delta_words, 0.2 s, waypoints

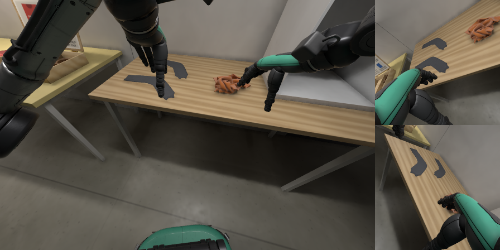R 200 211 317, -4 99 10, -39 -11 91, 96, tips 15 -12 123, 21 106 124, 4 106 125, -13 107 122, -28 104 102. L -65 167 312, 0 100 0, 9 0 -100, 96, tips 15 12 123, 21 -106 124, 4 -106 125, -13 -107 122, -28 -104 102. Base. Head -5 35. Camera 1210, 1 74 67, 100 -2 0

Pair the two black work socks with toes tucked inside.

R left 2 away 1 tipaway 0t500500500i500500500r500500500l500500500 L left 2 down 1 away 1 tipaway 0 B516521476
